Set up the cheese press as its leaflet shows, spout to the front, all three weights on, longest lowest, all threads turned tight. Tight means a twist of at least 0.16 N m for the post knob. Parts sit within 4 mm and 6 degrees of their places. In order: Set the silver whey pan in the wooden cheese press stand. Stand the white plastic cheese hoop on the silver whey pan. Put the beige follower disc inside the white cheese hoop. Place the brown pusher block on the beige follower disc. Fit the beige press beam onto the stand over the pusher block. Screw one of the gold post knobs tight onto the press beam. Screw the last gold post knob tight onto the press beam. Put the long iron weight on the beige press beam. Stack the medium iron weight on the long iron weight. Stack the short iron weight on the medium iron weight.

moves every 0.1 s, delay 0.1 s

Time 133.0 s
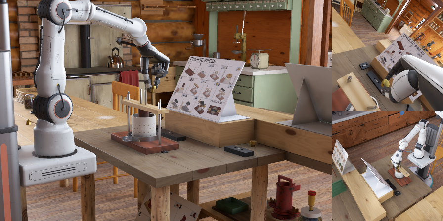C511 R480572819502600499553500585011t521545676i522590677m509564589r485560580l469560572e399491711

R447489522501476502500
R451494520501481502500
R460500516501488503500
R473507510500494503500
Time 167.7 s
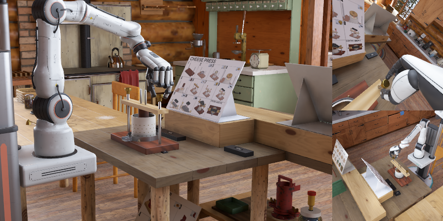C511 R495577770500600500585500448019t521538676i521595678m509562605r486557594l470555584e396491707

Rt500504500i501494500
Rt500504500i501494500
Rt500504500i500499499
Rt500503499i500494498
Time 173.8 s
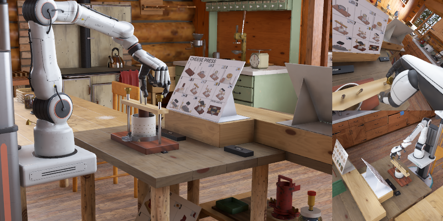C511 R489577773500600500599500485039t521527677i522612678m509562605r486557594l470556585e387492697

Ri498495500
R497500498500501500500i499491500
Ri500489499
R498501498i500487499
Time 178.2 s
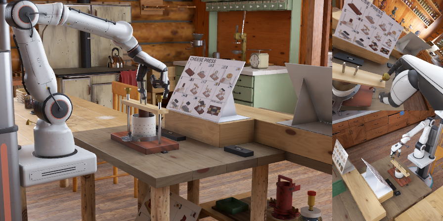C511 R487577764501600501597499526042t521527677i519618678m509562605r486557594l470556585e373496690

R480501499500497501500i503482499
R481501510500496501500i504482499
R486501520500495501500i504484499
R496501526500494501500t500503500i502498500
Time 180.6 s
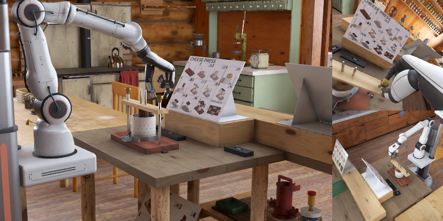C511 R495578769500600501591500541012t521543677i521592679m509562606r486557594l470556584e380493697

Rt500502499i501494498
Rt501511497i502485496m500500497r500501497l501500498
Rt502520494i504476493m500499495r500500496l501501496
Rt502524492i504473491r500500496
R499500499500501500500m500500495r500500496l501501496
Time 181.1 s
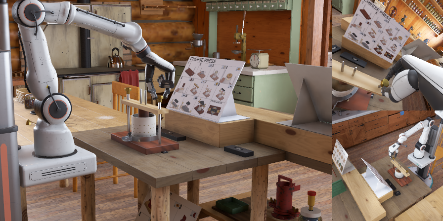C511 R495578769500600501591500541010t521545676i522590678m509561602r486557590l470556581e380493697

R499500500500509500500m500500495r500500496l501501497
R499500500500518500500r500501496l500501497
R499500499500522500500t504523493m500500496r500501496l500501497
R499500499500526501500t506523493m500500496r499501496l500501497
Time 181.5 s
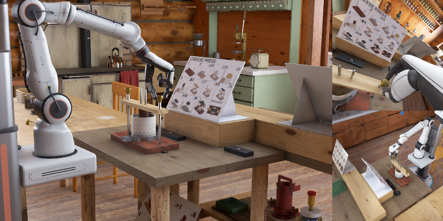C511 R495578770500600501597499525009t518545676i522590678m509561597r486558586l470558577e382493696

R499499499499530501500
R499500500499535500500t508523493i504475492m500500496r499501497l500501497
R499500501499537500500
R499499502499537501500t511523493i504477493m500501497r500502498l500501498
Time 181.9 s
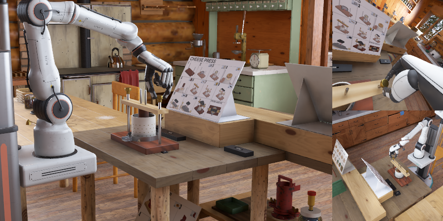C511 R495578769501600502596500472007t515546676i522587678m510562591r486559581l469559573e389491700

R499499503499533501500
R500499504499528501500t513523493i503480493m500502498r500502498
R500499504499526501500
R501499505499523501500t510520494i503479492
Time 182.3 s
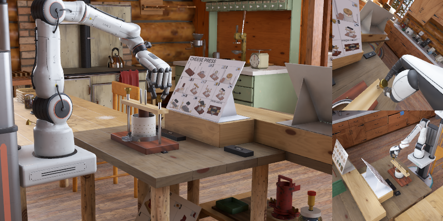C511 R494578768501600501577500436004t513549675i522585677m510563589r486560580l469560572e399491710

R503499505500516501500
R503499505500511501500
R502499505500509501500
R502499505500509501500
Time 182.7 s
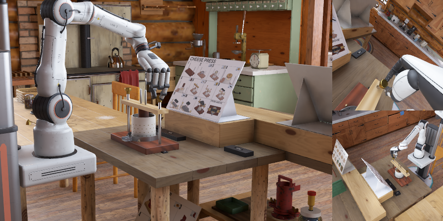C511 R494578768501600500560500420002t509551674i522584677m510564589r486561579l469560572e404492716

R502499504501508500500
R502499504501508500500
R502498504501507501500
R503498505500506501500
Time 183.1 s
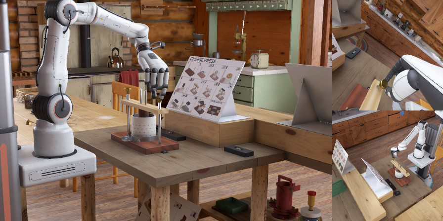C511 R494578768500600500549500413001t509552673i522584677m510564589r486561579l469560572e406492719

R503498505500505500500
R503498504501506500500
R503498504501506500500
R503498504501505500500
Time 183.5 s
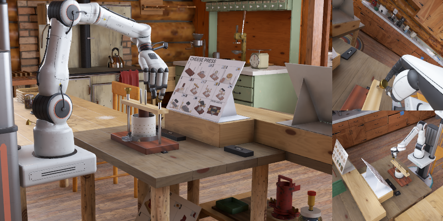C511 R494578768500600500542500409000t508553673i522584677m510564589r486561579l469560572e408493721

R500500500500499500500
hold
Rt515518495i504479493
hold
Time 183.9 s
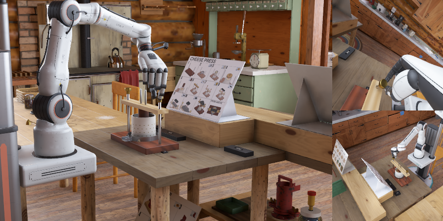C511 R493578768500600499542499409000t511553673i523582676m510564589r486561579l469560572e408493720

hold
R504499502t512516495i503481493m499500501r500501500
Rt511506499i501492497m499498504r500499502l501499502
Rt509490502i499508500m499498510r500497509l502497506
Rt508482503i498517501m500497512r500497508l501497508
R504498502t509480503i498518502m500500512r500498510
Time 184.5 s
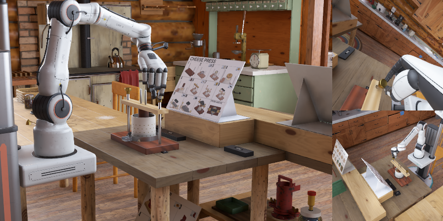C511 R493578769500600500542499409011t515543676i523590677m509561598r486558587l470557578e408493720

Rt509486501i499511501l500499503
Rt503495500i499503500m500501503r500500503l500500502
R499499499t501500500i500499500m500501501r500500502l500500502
Rt499502500l500500503
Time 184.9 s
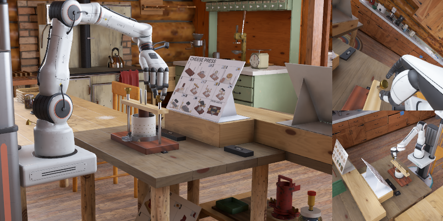C511 R494578769500600500542500409029t523531677i521601678m509562605r486557592l469556582e408493721

Rt499502500i500499500
hold
Rl501500501
hold
hold
R499499498
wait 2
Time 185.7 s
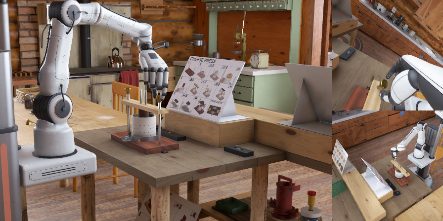C511 R494578769500600500542500409027t522533677i522600678m509562605r486557594l470556584e408493720

R500499499
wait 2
R502499503501481500500
R504499506501463500500
R501499503501455500500
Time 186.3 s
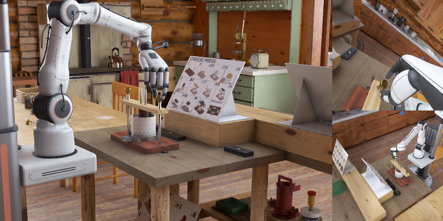C511 R495578770500600500558500419027t522533677i522600678m509562605r486557594l470556584e403492715

R499499500501456499500
R499498499501456499500
R499498499501456499500
R500498498502461499500
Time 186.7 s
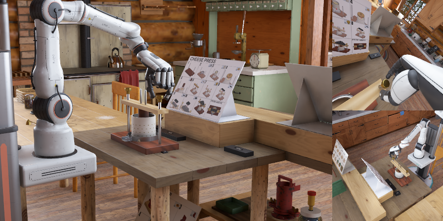C511 R495578770499600499596501472027t522533677i522600678m509562605r486557594l470556584e390491701

R499499498502467499500
R499499499502469499500
R500499499502473499500
R501498499502477499500
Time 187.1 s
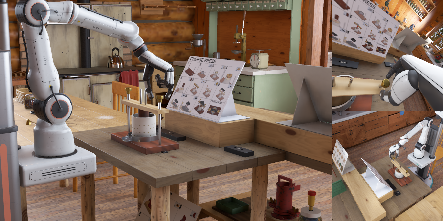C511 R495577770499600500597501526027t522533677i522600678m509562605r486557594l470556584e382493697

R501499499501478499500
R500499499501480499500
R500500499501488500500
hold
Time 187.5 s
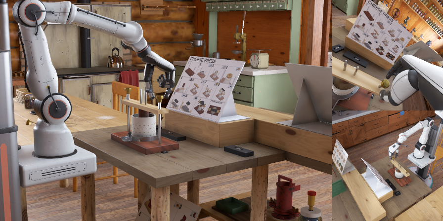C511 R495577770500600500586500551027t522533677i522600678m509562605r486557594l470556584e381493698

R500500499501500500500
hold
hold
hold
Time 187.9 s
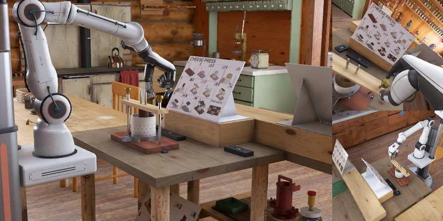C511 R495577770500600501586500551027t522533677i522600678m509562605r486557594l470556584e380493698

R501500500500501499500t500502500i500497500
Rt500505500i500494500
hold
Rt500504500i500494500
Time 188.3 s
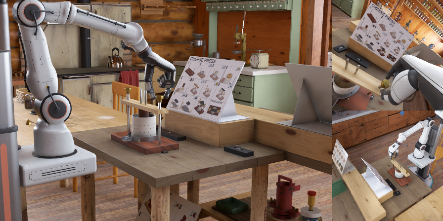C511 R495577770501600501586499550020t522537677i522595678m509562605r486557594l470556584e380493698

Rt500504500i500494500
Ri500494500
Rt499504500i500494500
Rt499504500i499499499
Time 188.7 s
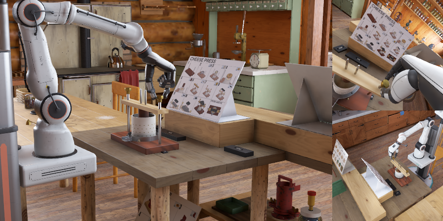C511 R495577770501600501586499550014t522541677i522590679m509562605r486557594l470556584e380493698

Rt500501500
Rt501508498i502488497m500500499r500500499l500500499
Rt501517495i503479494m500499495r500500496l500500496
Rt502524492i504472491l501500496
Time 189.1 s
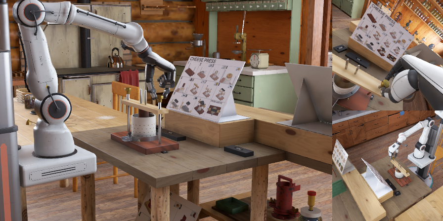C511 R495577770501600501586499550011t522543676i522588678m509562602r486557591l470556582e380493698

R499500499500501500500m500500495r500500496l501501496
R499500499500509500500m500500495r500500496l501501496
R499500499500517501500r500500496
R499500499500521501500m500500496r500501496l500501497
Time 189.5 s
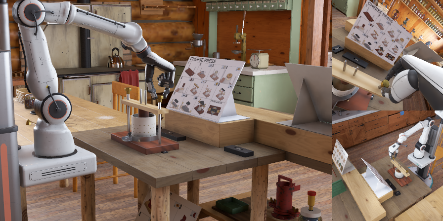C511 R495577770500600501592499539011t519543676i522588678m509562597r486557587l470557578e381493697

R499500499499523500500t506523493m500500496r500501496l500501497
R498500498499525500500
R498500498499526500500t509524493m500500496r499501496l500501497
R499500498499527500500
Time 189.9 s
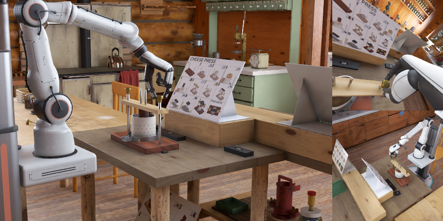C511 R495578770501600502600499500010t515543676i522588678m509562592r486558581l469559574e384492697

R498499499499523501500t511523493i504475491m500501497r499502498l500501498
R498499499499517501500
R498500499499512501500t513524493m500502498r500502499
R498500500500509501500
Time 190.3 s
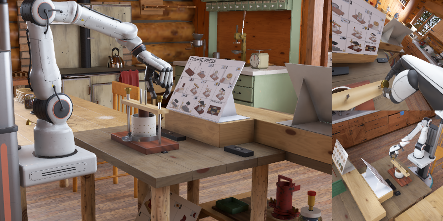C511 R495578770501600501597499477011t516544676i522587678m510564589r486560580l469559573e389492700

R498500501500509501500
R498500501500509501500t513524493i504476492r499501499
R498500502500511501500
R498500502500515501500t515523493
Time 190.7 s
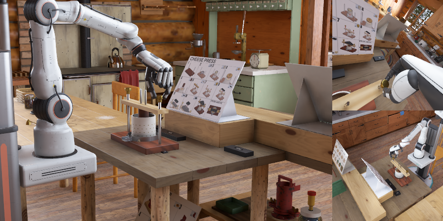C511 R495578770501600501594499466011t515544676i522587678m510565589r485561580l469559572e391491702

R498500502500515500500
hold
Rt516523493
R499500503500501501500
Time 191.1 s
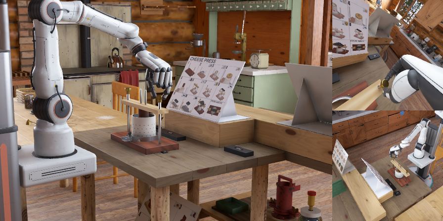C511 R495578769502600501589499455010t515545675i522588678m510565589r485561580l469559572e394491705

Rt517522493
hold
Rt510512497i502486496
R500499503t501501500i500499500
Rt500499500i500501500
Rt500498500i500501500
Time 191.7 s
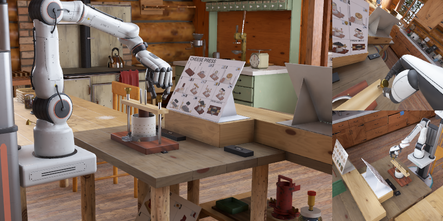C511 R495577770501600501589499454012t515544675i522590679m510565589r485561580l469559572e394491705

Rt501498500i500501499
R500499501t500498500i500501499
Rt503492500i500507499m500500503r500498503l500499502
R499498499t504492501i499510500m500498509r500497509l501497507
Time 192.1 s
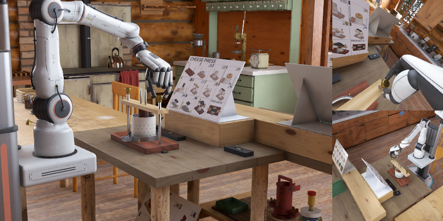C511 R495577771501600501589500454018t516540675i522594678m510564590r485560580l469559573e395491705

Rt504493501i499507500m499499508r500499507l501498505
Rt503497501m499500509r500499504l502497505
Ri500499500m500500503r500500503l501498504
Rt502500500m500500503l501498504
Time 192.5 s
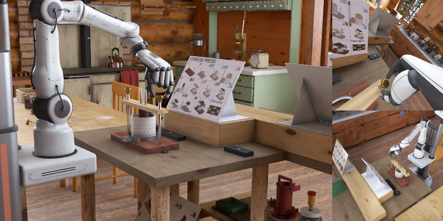C511 R495577770501600501589500454028t520533677i521601678m509563600r486558587l470555579e394491705

Rt501500500m500500503r500500503
R500497500r500500503l500500502
R500493500m500500503r500500503l500501502
R500488499m500500502r500500503
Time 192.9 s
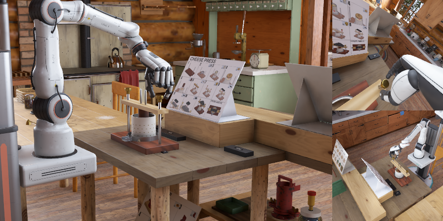C511 R495576770501600501589500454027t521533677i521600678m509563603r486558592l469555583e394491705

R500484499m500499502
R502486506t500494500i500505500m500499502
R506497521t500489500i500510500
R511510535i500510500
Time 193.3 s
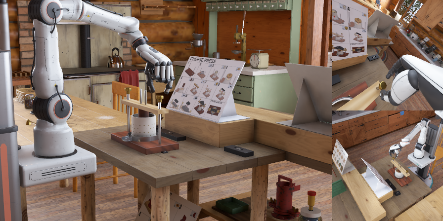C511 R496571774501600501589500454034t521528677i522605678m509562605r486557594l469555584e396491707

R513523545
R514531550501502500500
R514536551503507498500
R514537550506512496500
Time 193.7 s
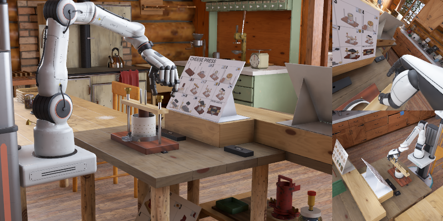C511 R501583795501600501586499449042t521523677i521611678m509562606r486557594l470555584e410494726

R513537548508514495500t500499500
R513537547508516494500
R512538547508518493500
R512538547508517493500
